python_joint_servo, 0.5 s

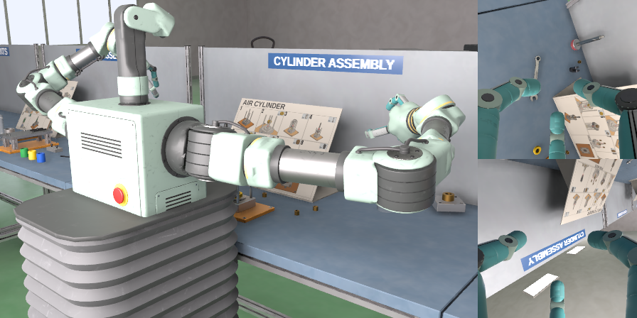R joints 80 83 -68 101 -48 49 64, 525 -341 270, 60 76 -24, -49 59 65, 76, tips 0 -46 147, 40 23 146, -40 23 146. L joints 150 82 -110 115 -130 110 5, 444 478 310, 66 12 -75, 73 13 67, 42, tips 0 29 147, 26 -15 147, -25 -14 147. Torso joints 247. Base. Camera -643 -916 504, 71 66 -24, 67 -74 -2
right.servo_j([1.393, 1.451, -1.192, 1.765, -0.833, 0.852, 1.118])
right.gripper.move(0.076)
right.move_thumb(0.000, -0.046, 0.147)
right.move_index(0.040, 0.023, 0.146)
right.move_middle(-0.040, 0.023, 0.146)
left.servo_j([2.610, 1.438, -1.928, 2.011, -2.269, 1.915, 0.081])
left.gripper.move(0.042)
left.move_thumb(0.000, 0.029, 0.147)
left.move_index(0.026, -0.015, 0.147)
left.move_middle(-0.025, -0.014, 0.147)
torso.move(0.247)
base.move(0.000, 0.000, 0.000)

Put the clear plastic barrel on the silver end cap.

right.servo_j([1.790, 1.177, -1.529, 1.729, -1.249, 0.837, 0.715])
right.move_index(0.039, 0.023, 0.146)
right.move_middle(-0.039, 0.023, 0.146)
left.servo_j([2.619, 1.440, -1.936, 2.013, -2.268, 1.916, 0.081])
left.move_middle(-0.025, -0.014, 0.146)
